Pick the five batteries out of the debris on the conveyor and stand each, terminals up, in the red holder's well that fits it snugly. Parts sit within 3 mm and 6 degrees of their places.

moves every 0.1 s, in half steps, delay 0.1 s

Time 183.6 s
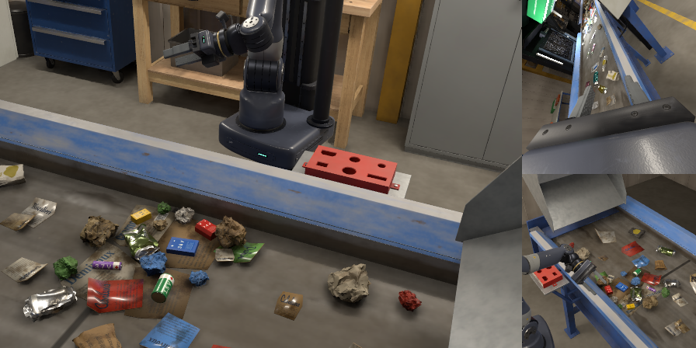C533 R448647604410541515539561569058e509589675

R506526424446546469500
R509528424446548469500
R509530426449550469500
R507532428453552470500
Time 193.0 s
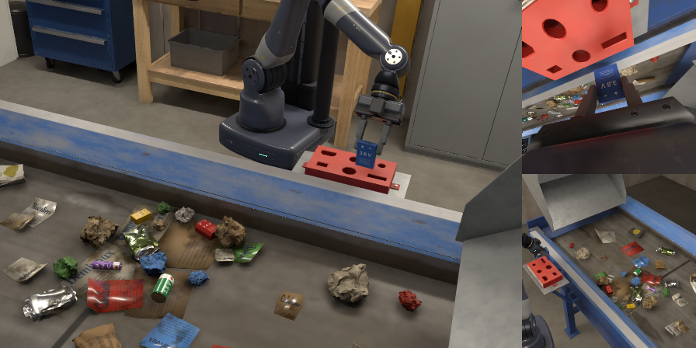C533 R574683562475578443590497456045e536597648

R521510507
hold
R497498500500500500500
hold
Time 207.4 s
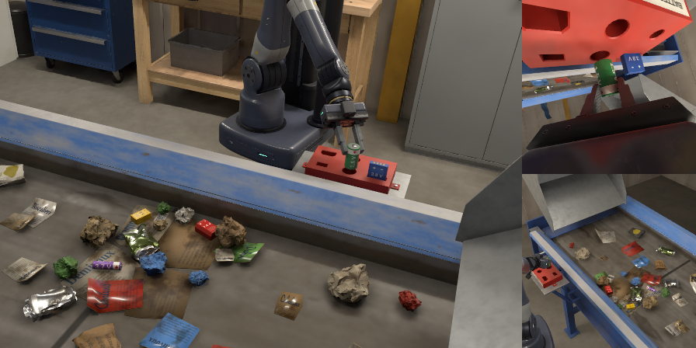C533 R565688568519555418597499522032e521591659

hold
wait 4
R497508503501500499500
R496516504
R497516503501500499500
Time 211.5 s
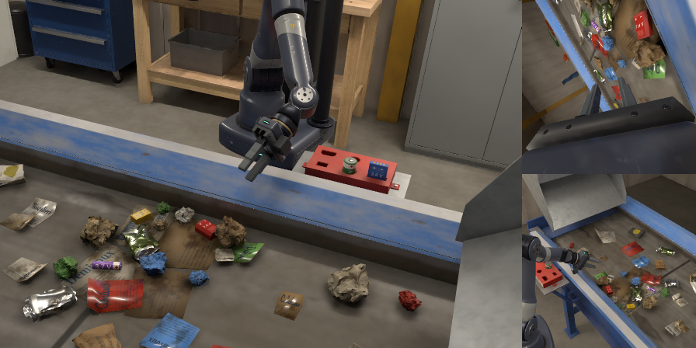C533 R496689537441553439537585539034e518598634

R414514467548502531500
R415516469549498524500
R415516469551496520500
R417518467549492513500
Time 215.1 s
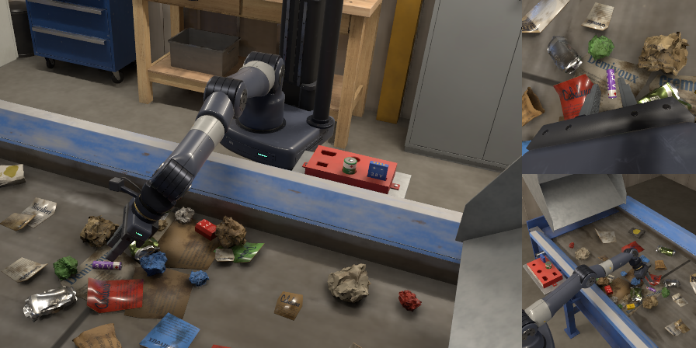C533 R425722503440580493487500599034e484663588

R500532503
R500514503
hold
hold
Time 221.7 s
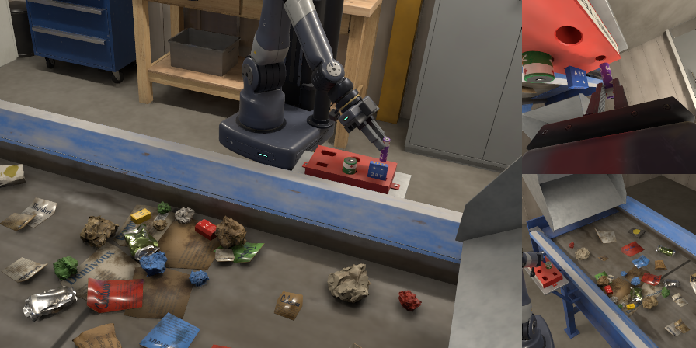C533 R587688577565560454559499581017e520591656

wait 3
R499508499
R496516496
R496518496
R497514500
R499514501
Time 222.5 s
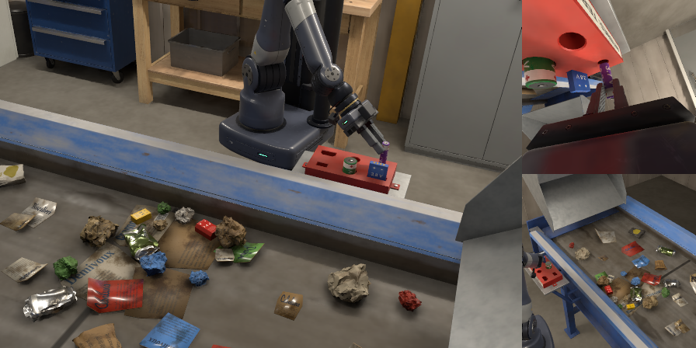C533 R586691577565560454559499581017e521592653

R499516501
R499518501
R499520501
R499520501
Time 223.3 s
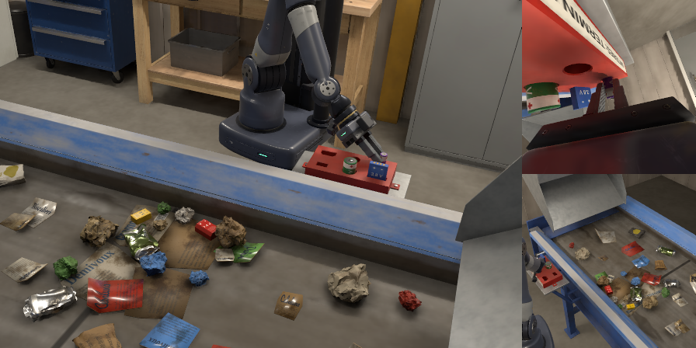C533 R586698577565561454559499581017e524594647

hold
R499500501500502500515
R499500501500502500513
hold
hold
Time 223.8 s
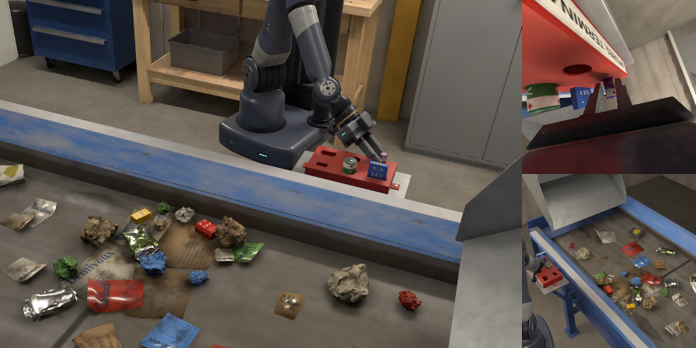C533 R586698577564561453560499580028e525594647

hold
hold
R499482501
R496464501
R484444499493498501500
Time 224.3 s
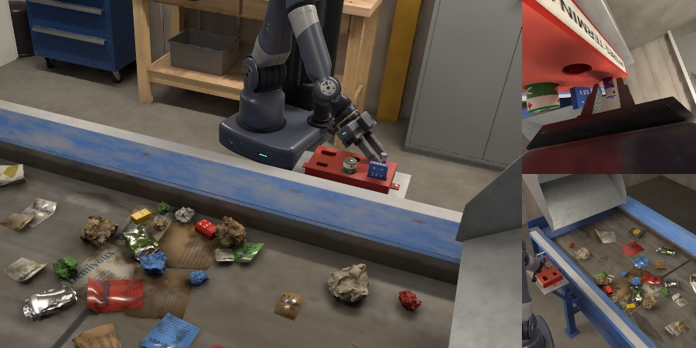C533 R587697577564561453560499580030e524594648

R466434494489498506508
R425444487482498513500
R386462478474498523500
R366480473474496531500
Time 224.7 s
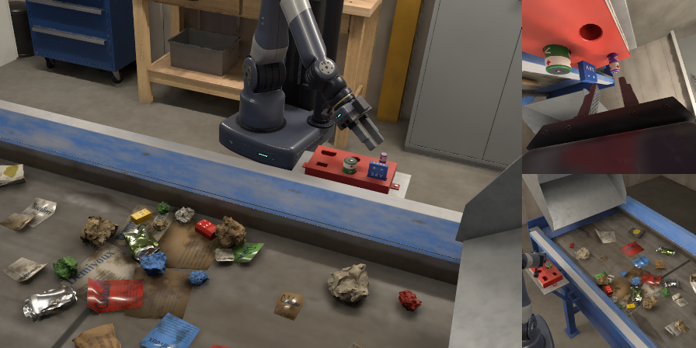C533 R578685575562559449558508581038e516590659

R362490474474496537500
R359498474476494544500
R357504475477492551500
R359508474481490555500
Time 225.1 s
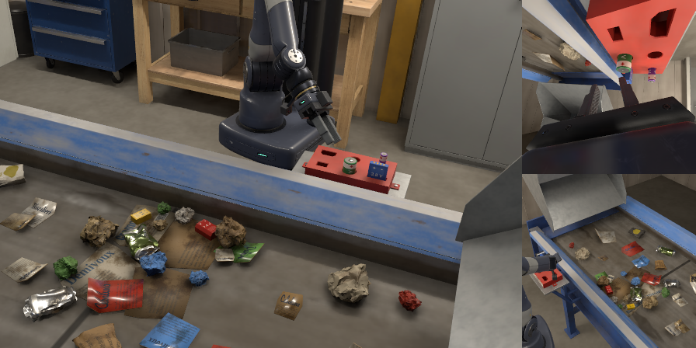C533 R549682569548563439549538579038e510589667

R357512475484488558500
R359514477490484561500
R359518477493482564500
R359522477498480564500
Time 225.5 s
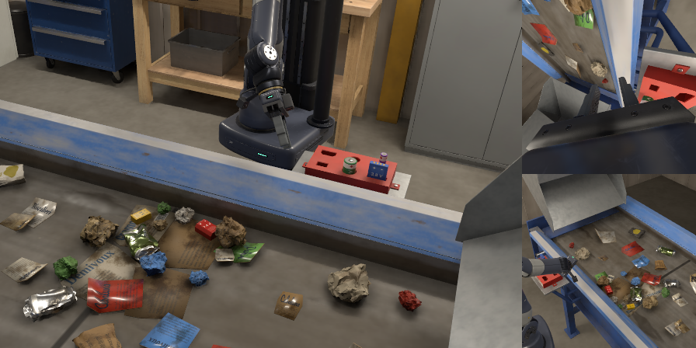C533 R519684564526572435519562576038e509589668

R359524477503480562500
R359528480508478559500
R360532481514476557500
R361538482521474552500
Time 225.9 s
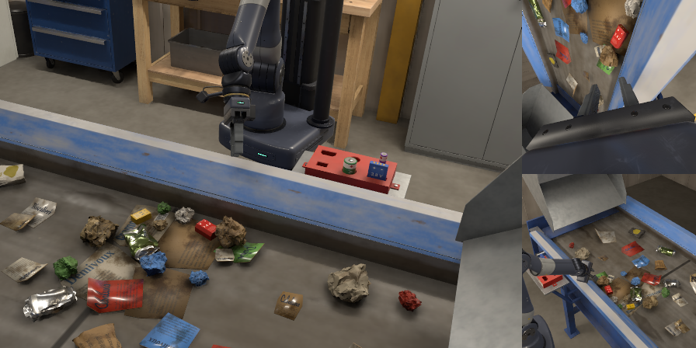C533 R489689559502579439478560577038e505590659

R366544484527472547500
R367552485532472541500
R373558488537474534500
R385566490538478527500
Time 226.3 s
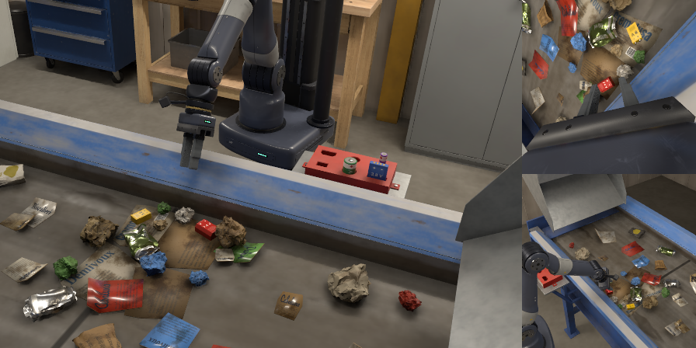C533 R460698556485587453445532577038e496595644

R402568492535482521500
R431560495527486516500
R459546498517492509500
R482524499507496504500
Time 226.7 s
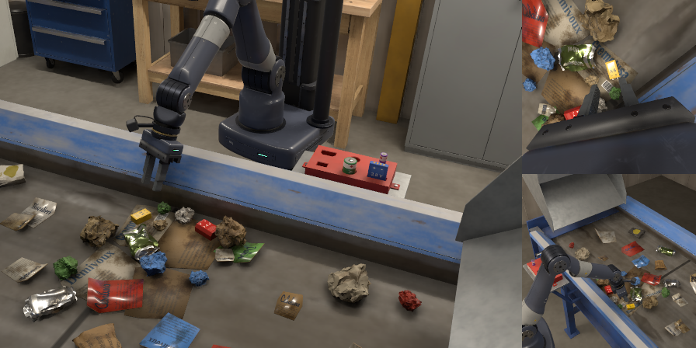C533 R439711554476593472432504573038e485605629

R494508500
hold
hold
hold
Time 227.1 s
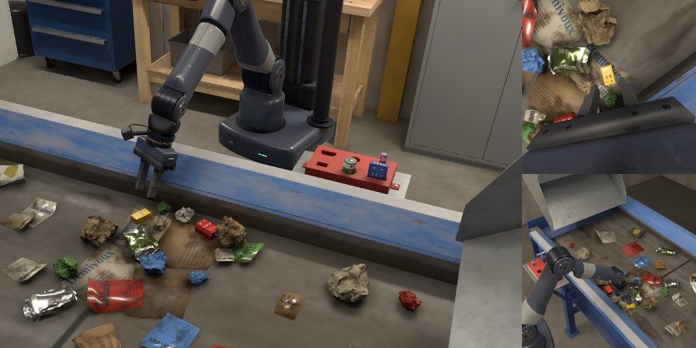C533 R436714553474593475430500572038e483607626

hold
hold
hold
hold
R503498503
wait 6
R501524501
R503550500500502500500
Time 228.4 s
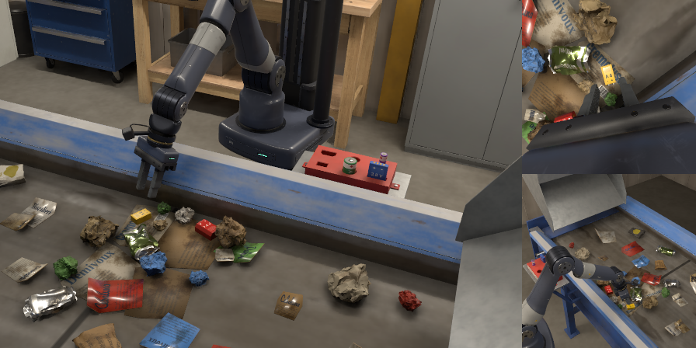C533 R437714553474593475430500572038e484607626

R503562500
R501558501
R500546503
R500530503
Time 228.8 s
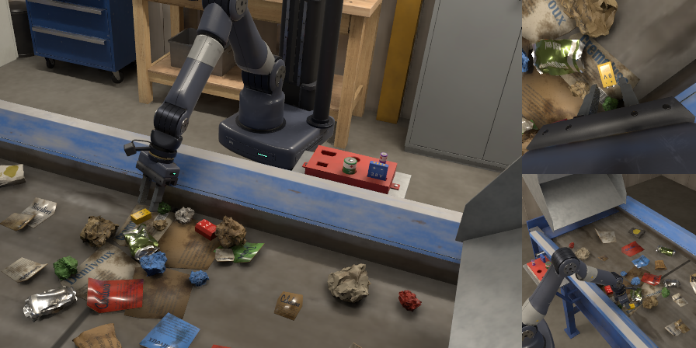C533 R437726553474593475431500572038e481612620

R500514503
hold
hold
R500496503500500500462
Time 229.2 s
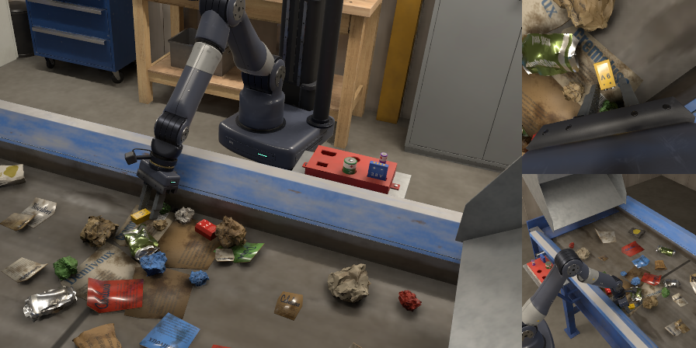C533 R437731553474593475431500572038e480614618

hold
hold
hold
hold
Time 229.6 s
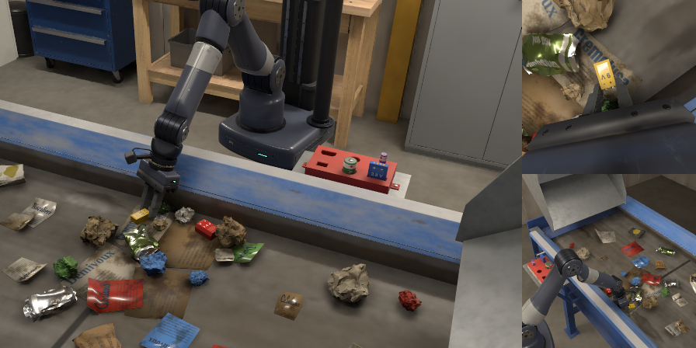C533 R437730553474593475431500572025e480614618

hold
R500480500
R500458500
R501438501
R500428503
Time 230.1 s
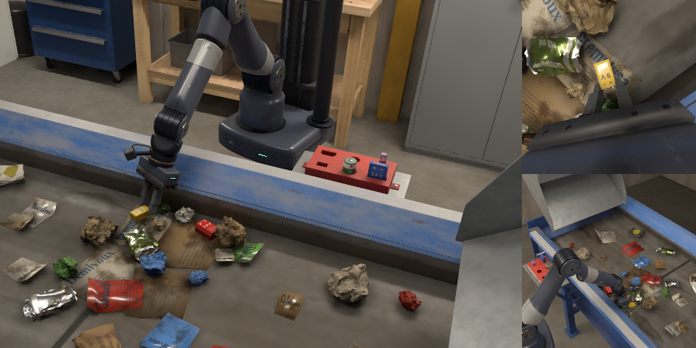C533 R437726553474593475431500572025e481612620

R500438503
R500456503
R500476503
hold
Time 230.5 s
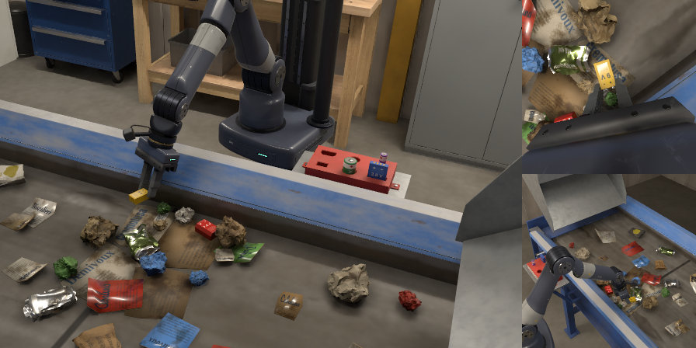C533 R437714553474593475431500572025e484607626

hold
R500500500
R501496501499502501500
R510480504496510501500
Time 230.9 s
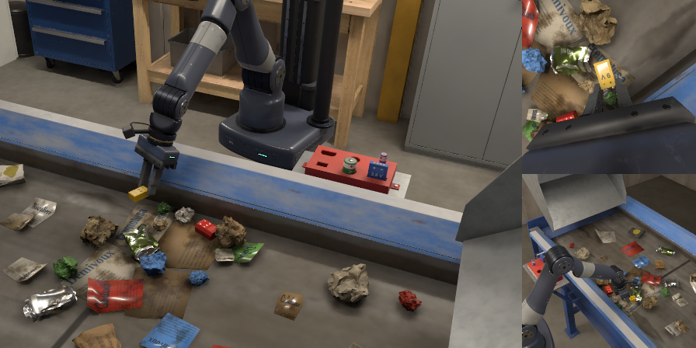C533 R437713553474593475431500573025e484606626

R523462506489520500500
R540450509479530498500
R552446510470538498500
R559448512463540494500
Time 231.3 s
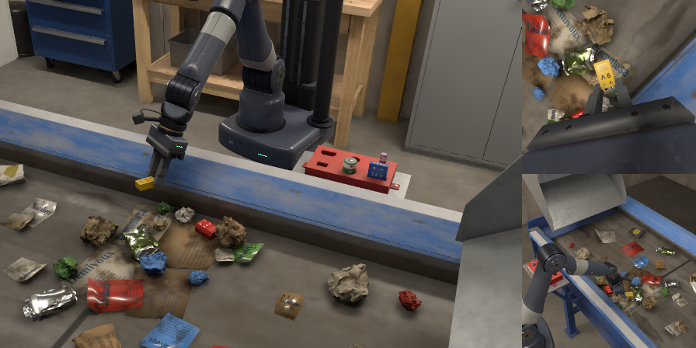C533 R443705554469590470445509583025e489602631

R562456512459540490500
R564462513459540484500
R564468513463540480500
R562472514470540479500
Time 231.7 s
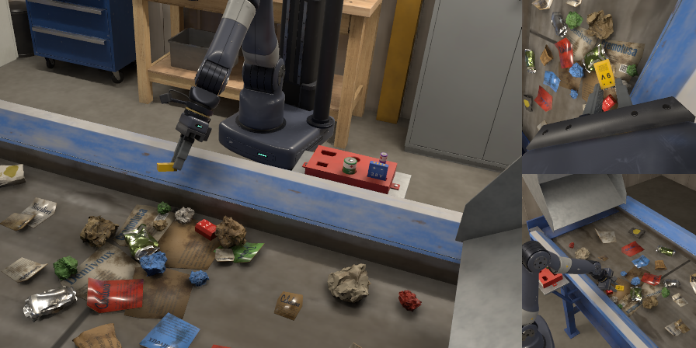C533 R457696557465582454474538589025e498595644

R559476514477540477500
R559480514479542476500
R558482516480542477500
R555484516483542480500
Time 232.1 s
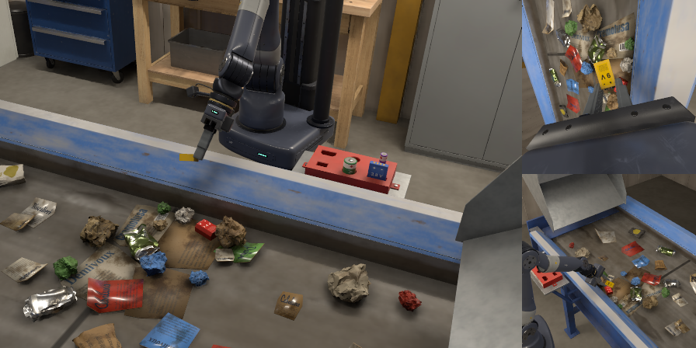C533 R470691560464579451508555583025e505592652

R555484516482542482500
R555486516482542484500
R554486514480542486500
R554488514479544487500
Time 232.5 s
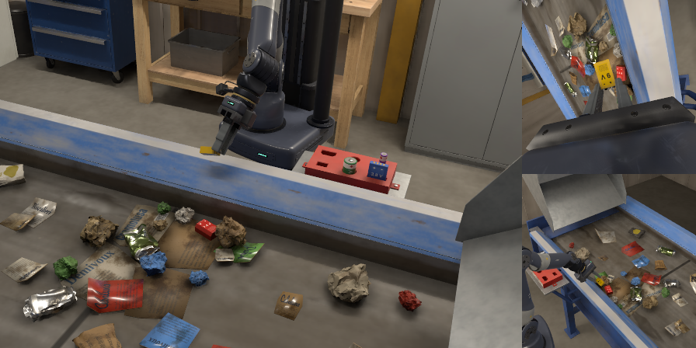C533 R482688563459578452539562567025e508590657

R554488514477542489500
R554488514473540490500
R554488514469538491500
R552490513466534489500
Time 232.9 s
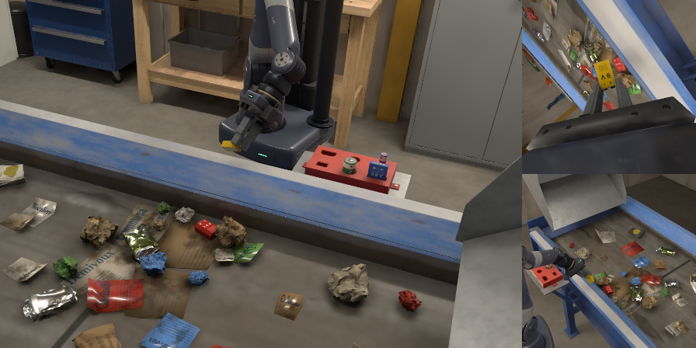C533 R494685566450572453561568539025e512590658

R557490512462532487500
R558490513460528486500
R558490513458524483500
R561490513455520480500
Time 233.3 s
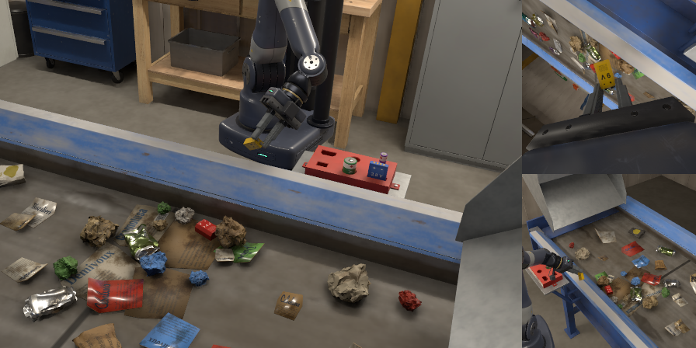C533 R507683568444563446573568504025e515590659

R562492512453518476500
R566492510452514472500
R571494512452510469500
R575496513453506464500
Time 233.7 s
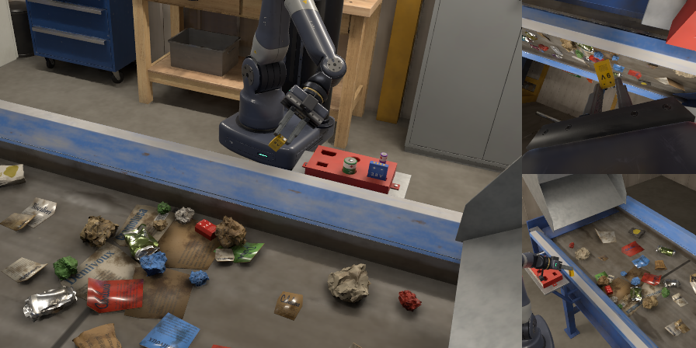C533 R521681571447551432583550474025e519591659

R579496514456502462500
R581498516461498460500
R578502516465496462500
R562506512475496469500
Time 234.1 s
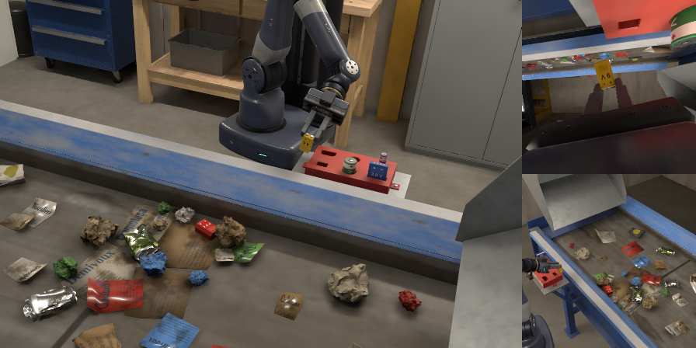C533 R539681574459541418591515462025e524591659

R545506509485496479500
R523502506492496489500
hold
hold
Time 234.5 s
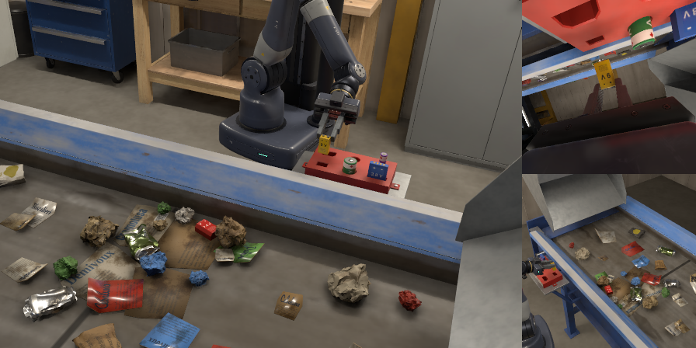C533 R547682575467537413593498464025e529592658

hold
hold
hold
hold
hold
hold
R497500500
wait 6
R499522501
R499542501500500497500
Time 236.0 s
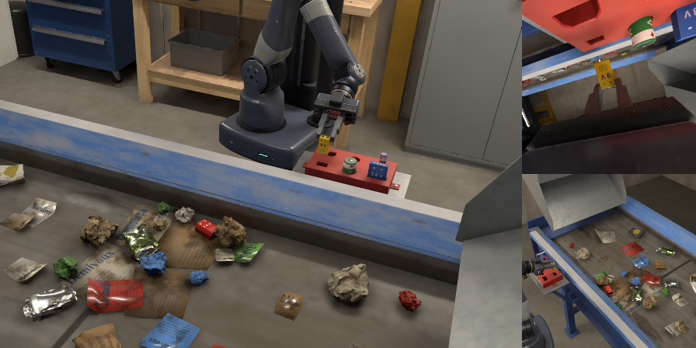C533 R547682575467537413593499464025e528592658

R499542501
R499528501
R499520501
R499516501
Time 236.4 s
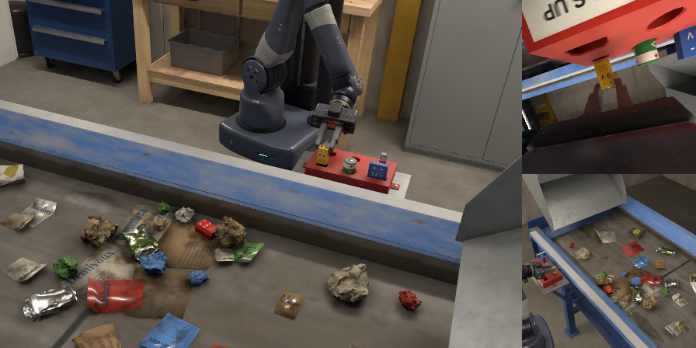C533 R547690575467537413593498464025e535595653

R499520501
R499524501
R499526501
R499522501
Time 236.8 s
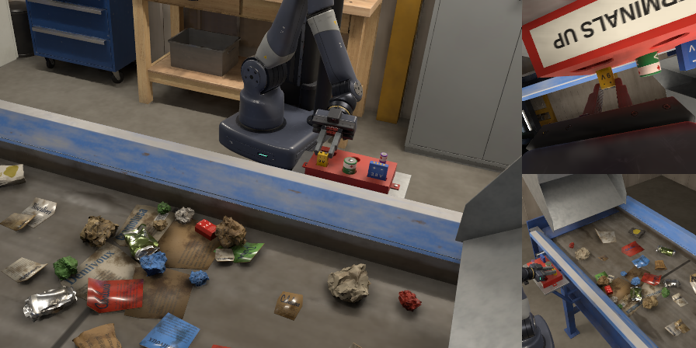C533 R547695575467537413593498464025e539597650

R497514503
hold
hold
R499502501500500500514
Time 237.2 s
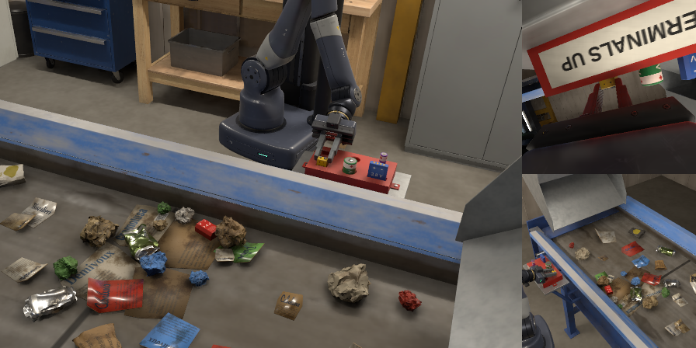C533 R547698575467537413593497464025e541599648

R499502501500500500513
hold
hold
hold
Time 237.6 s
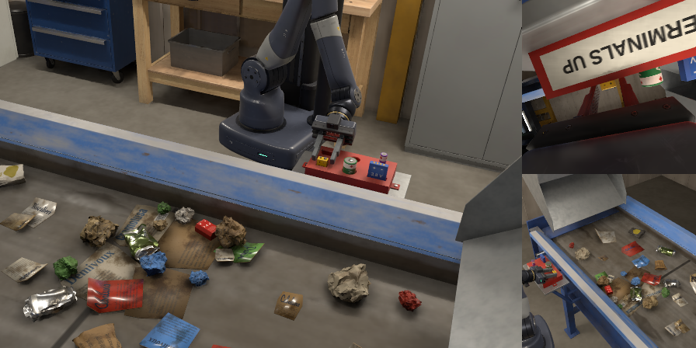C533 R547698575467537413593498464038e542599647

hold
R497472500500502497500
R489446497499508493512
R456436484500528480500
R425440470502548467500
